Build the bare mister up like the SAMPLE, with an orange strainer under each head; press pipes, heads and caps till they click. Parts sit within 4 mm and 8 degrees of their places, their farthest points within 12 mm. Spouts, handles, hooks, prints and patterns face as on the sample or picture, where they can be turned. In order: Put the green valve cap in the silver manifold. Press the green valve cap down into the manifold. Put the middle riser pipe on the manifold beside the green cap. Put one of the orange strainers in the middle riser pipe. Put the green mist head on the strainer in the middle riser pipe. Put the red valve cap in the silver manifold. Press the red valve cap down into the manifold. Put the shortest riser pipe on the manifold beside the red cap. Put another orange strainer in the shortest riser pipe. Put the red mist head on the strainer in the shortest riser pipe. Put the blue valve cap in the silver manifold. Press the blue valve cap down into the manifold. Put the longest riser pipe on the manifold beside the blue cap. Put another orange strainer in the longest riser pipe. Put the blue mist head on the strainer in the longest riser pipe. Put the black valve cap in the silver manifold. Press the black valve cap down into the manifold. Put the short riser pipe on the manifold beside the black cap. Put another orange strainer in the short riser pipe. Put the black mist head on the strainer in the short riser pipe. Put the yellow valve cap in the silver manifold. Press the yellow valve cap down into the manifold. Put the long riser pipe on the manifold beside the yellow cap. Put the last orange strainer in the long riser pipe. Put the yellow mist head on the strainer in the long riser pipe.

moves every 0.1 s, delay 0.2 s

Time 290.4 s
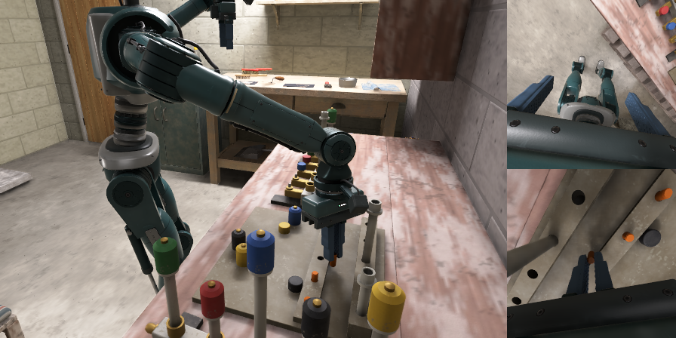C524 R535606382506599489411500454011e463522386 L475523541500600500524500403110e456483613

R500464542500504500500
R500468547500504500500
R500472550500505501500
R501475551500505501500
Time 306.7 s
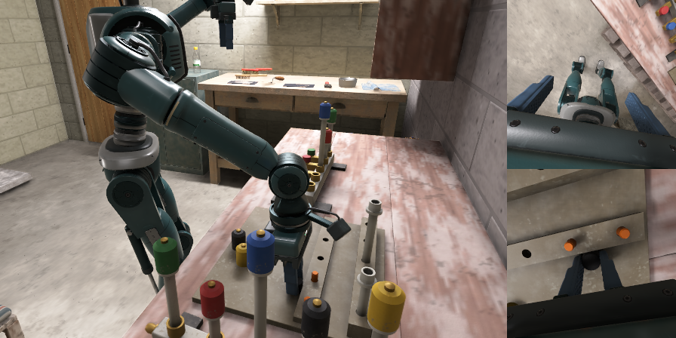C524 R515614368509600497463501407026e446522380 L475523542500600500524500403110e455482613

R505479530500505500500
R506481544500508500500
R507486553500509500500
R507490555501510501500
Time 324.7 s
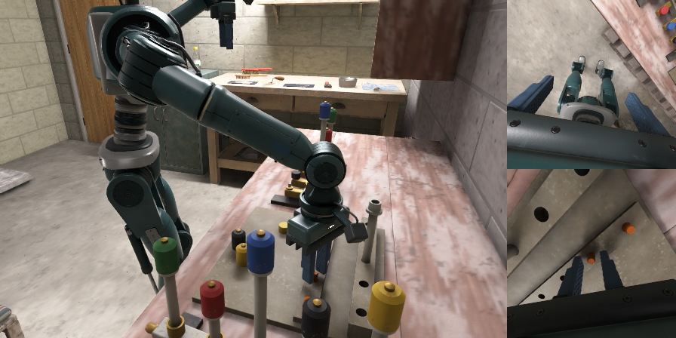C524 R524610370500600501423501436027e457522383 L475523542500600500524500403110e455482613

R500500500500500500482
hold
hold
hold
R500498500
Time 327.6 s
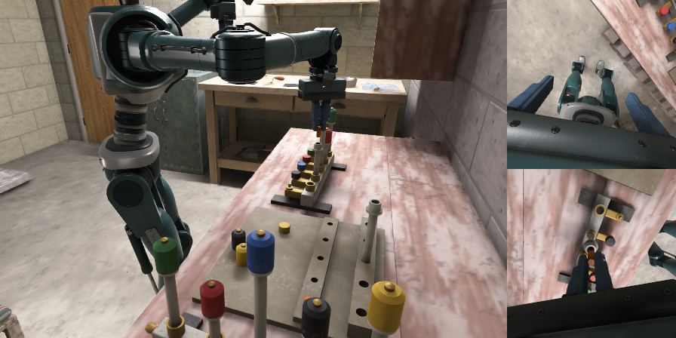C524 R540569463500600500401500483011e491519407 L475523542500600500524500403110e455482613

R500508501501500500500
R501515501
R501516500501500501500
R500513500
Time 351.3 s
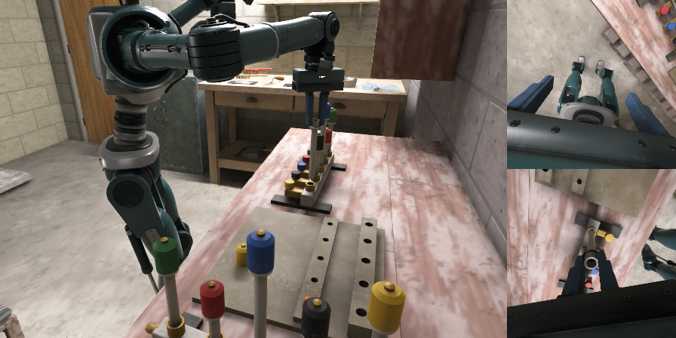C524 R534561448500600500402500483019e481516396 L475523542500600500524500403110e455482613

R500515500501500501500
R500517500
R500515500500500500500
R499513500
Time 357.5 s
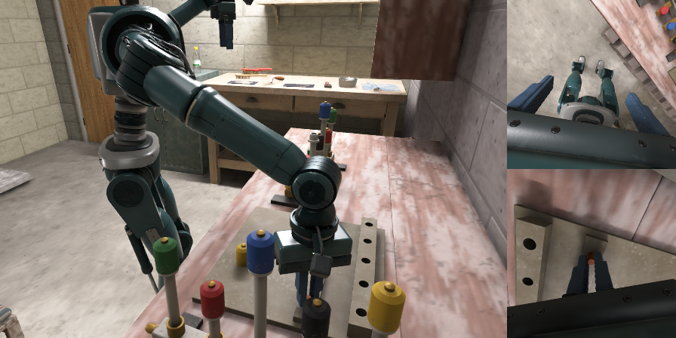C524 R519609355501600501401501483011e456522383 L475523542500600500524500403110e455482613

R513470539
R514473544
R515475547
R514476548
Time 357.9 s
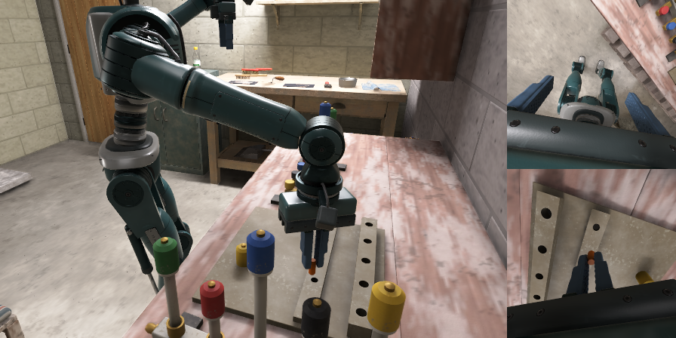C524 R522596365501600501401501483011e451519381 L475523542500600500524500403110e455482613

R514476549
R513477549
R511477548
R509477548
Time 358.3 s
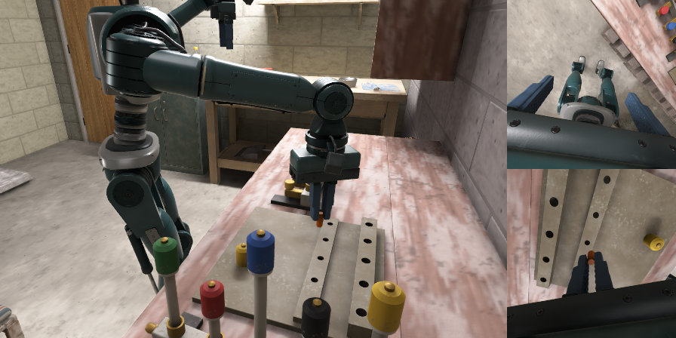C524 R528585385500600500401501483011e453519382 L475523542500600500524500403110e455482613

R508476549
R507476550
R505477549
R504476550e524498510
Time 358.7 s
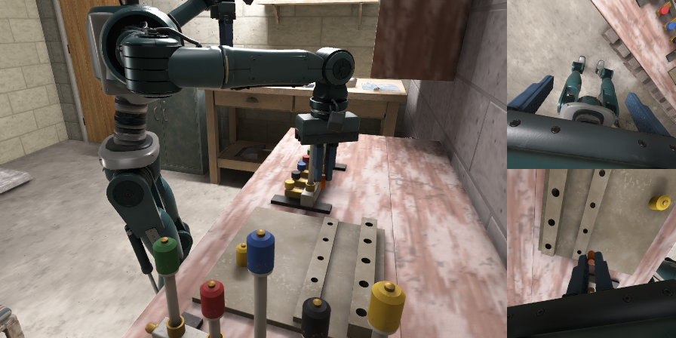C524 R532575405501600500401501483011e459520384 L475523542500600500524500403110e455482613

R503476549e525497512
R502477550e526496514
R501479550e529497517
R502481548e529496519
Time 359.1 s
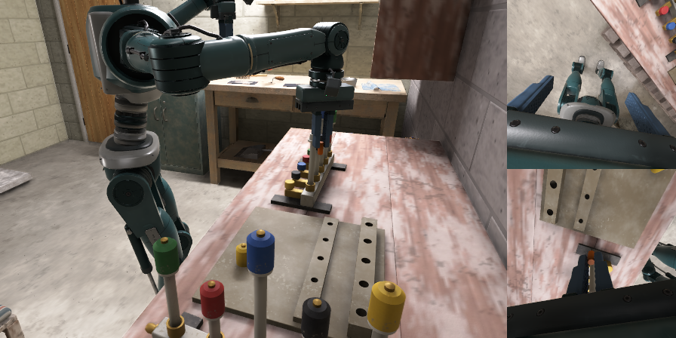C524 R533565426501600500401501483011e469519388 L475523542500600500524500403110e455482613

R501489538e522498516
R501496528e516498512
R500501514
hold
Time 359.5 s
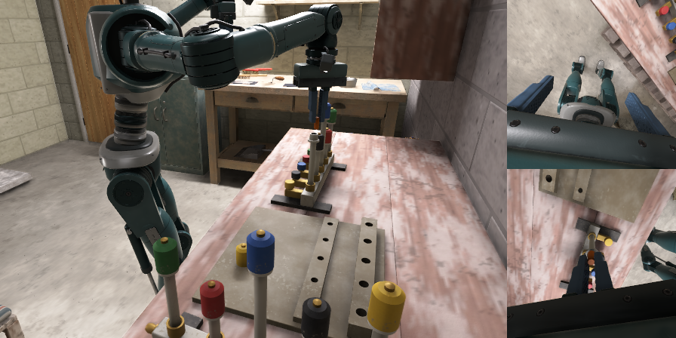C524 R534557445500600500401500483011e480518395 L475523542500600500524500403110e456482613

R500501500
hold
R500501500
R500508500500500501500
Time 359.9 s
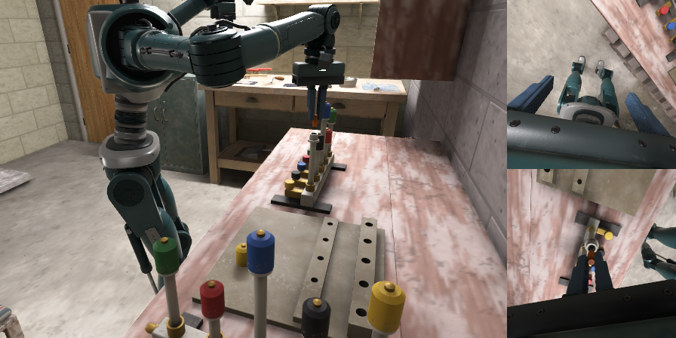C524 R534558448500600500401500483011e482518397 L475524542500600500524500403110e456482613

R499515499
R500516499
R500513499501500500500
R500511500
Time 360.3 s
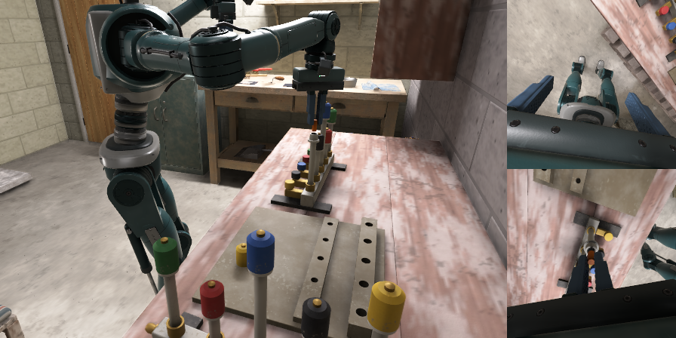C524 R534562448499600500401499483011e481519397 L475523542500600500524500403110e456482613

R499510500
R499506500
R500502500
hold
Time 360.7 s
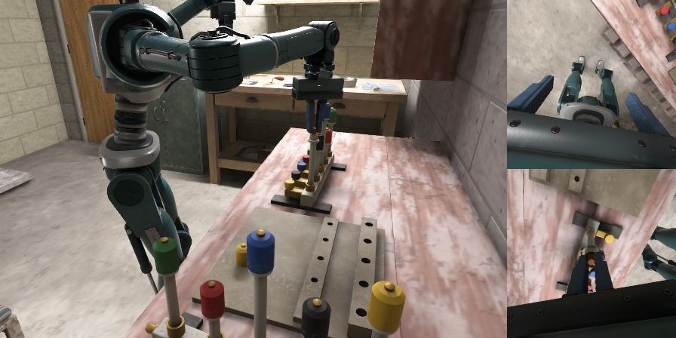C524 R534566448499600501401499483011e481520396 L475523542500600500524500403110e456482613

hold
R500500500500500500513
hold
hold
hold
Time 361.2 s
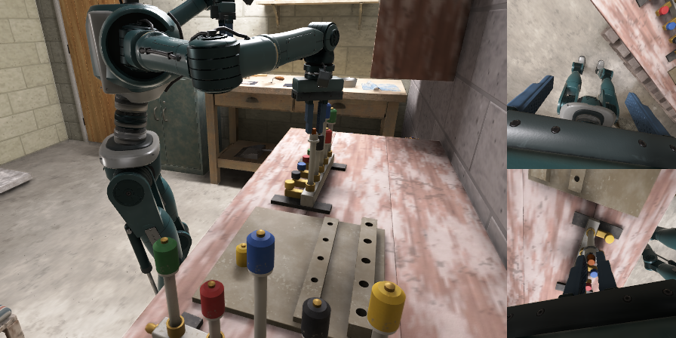C524 R534566448499600501401500483021e480520396 L475523542500600500524500403110e456482613

R500495500
R500486499
R496483491
R490489479
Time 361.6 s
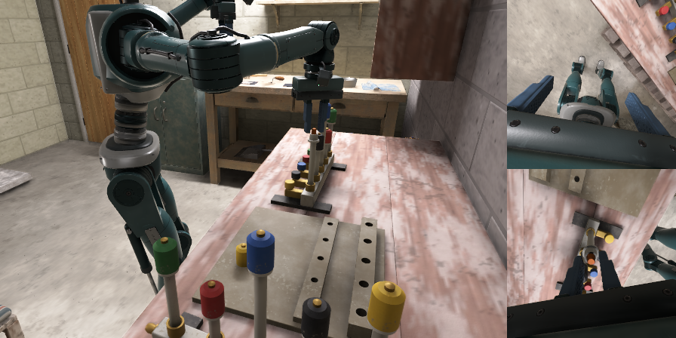C524 R534565448499600501401500483024e480520396 L475523542500600500524500403110e456482613

R485499466
R481508458
R479514456500500500522
R477517454
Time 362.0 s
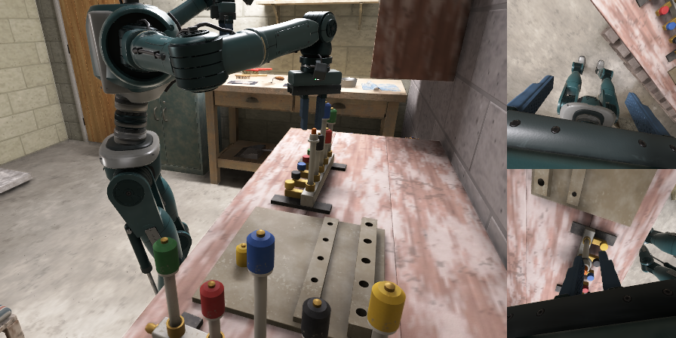C524 R529562438500600501401500483024e474519392 L475523542500600500524500403110e456482613

R476518455
R475518457e458498486
R473518458e458498488
R471517460e459498491
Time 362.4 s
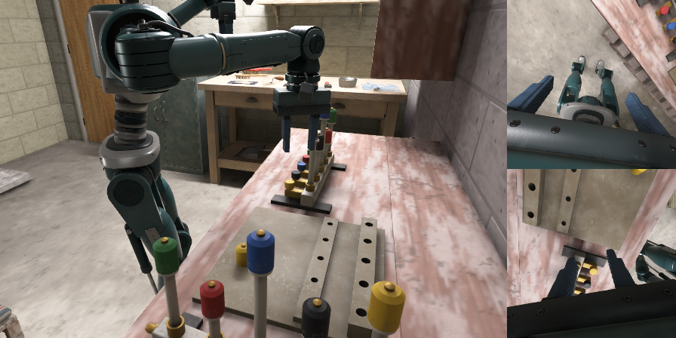C524 R520569420500600501401500483046e457518383 L475523542500600500524500403110e456482613

R469517460499500500500
R467518462
R467521463
R468524465
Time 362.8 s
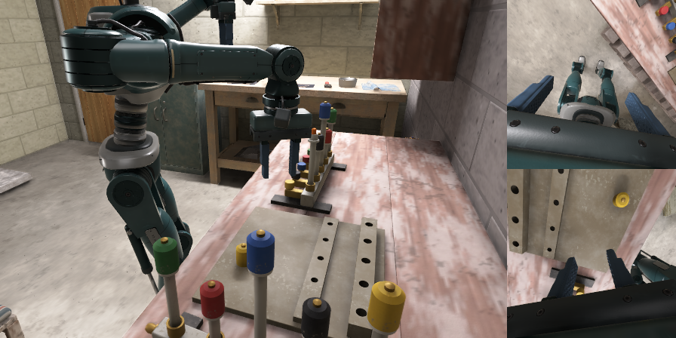C524 R507576403500600501401500483046e439517379 L475523542500600500524500403110e455482613

R472529470e473497502
R476535475e483498502
R484536483e494500501
R491533491e503501500
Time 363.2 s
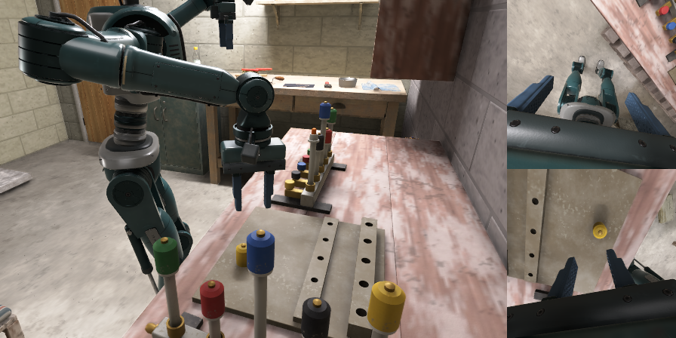C524 R495588389500600501401500483046e424514379 L475524542500600500524500403110e455482613

R496523497
R498511499
hold
hold
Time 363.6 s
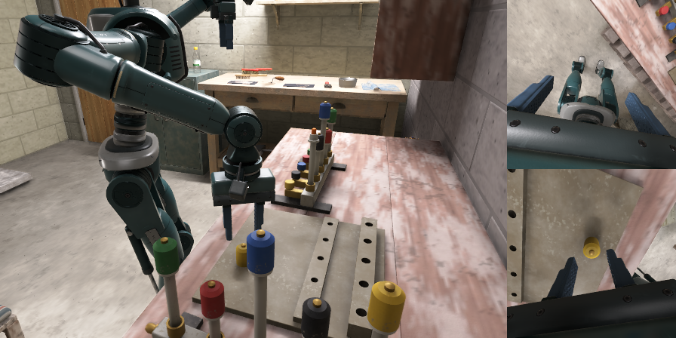C524 R491599386500600501401500483046e423514380 L475523542500600500524500403110e455483613

hold
R501512501
R500524501
R500528500
R500524500
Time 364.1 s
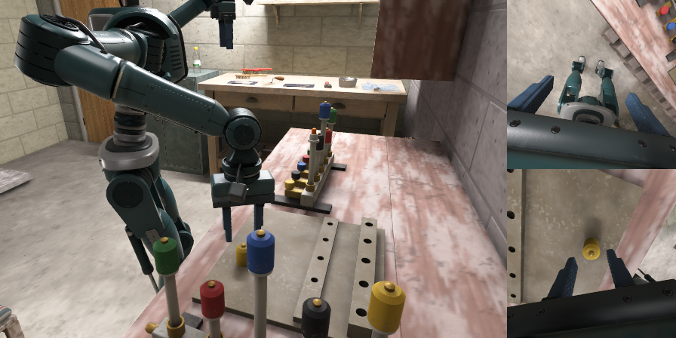C524 R491601386500600501401500483046e424514379 L475523542500600500524500403110e455483613

R500514500
hold
R500500500
R500500500500499500460
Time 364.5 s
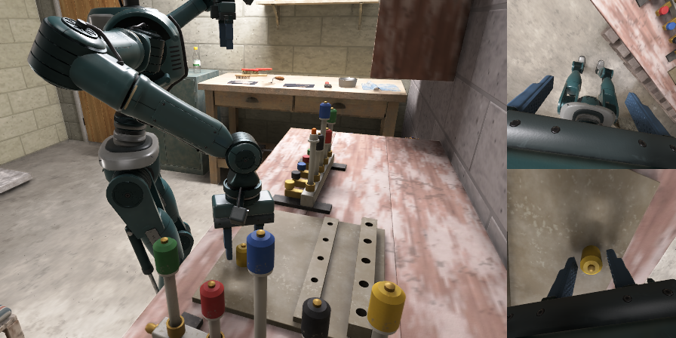C524 R491611386499600500401500483046e429515379 L475523542500600500524500403110e455483613

R500500500500499500460
R500500500500500500460
R500499500500500500467
hold
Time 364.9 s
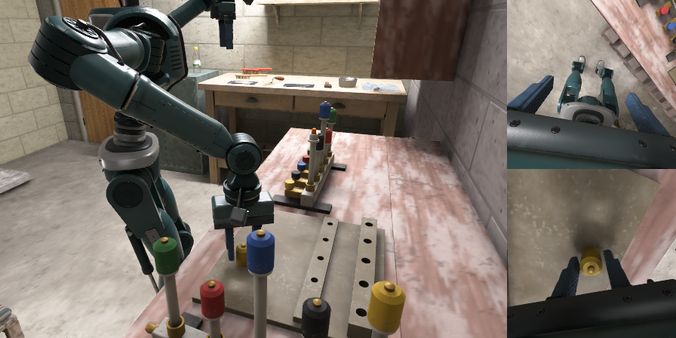C524 R491611386500600500402500482034e429515379 L475523542500600500524500403110e455483613

hold
R501498501
R504487505
R508474511e494501500
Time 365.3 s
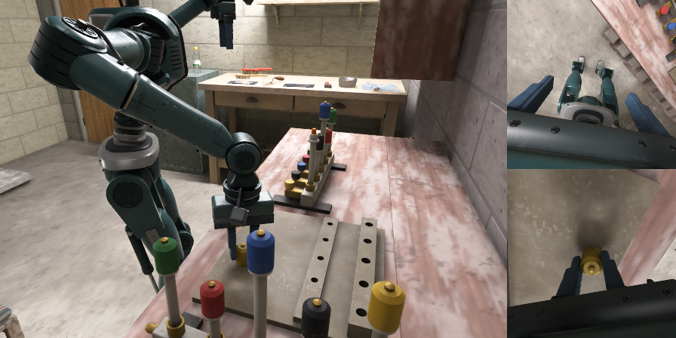C524 R491611386500600500402500482029e429515379 L475523542500600500524500403110e455483613

R515465522e500503500
R521463531e510503500
R525465536e518506499
R526467538
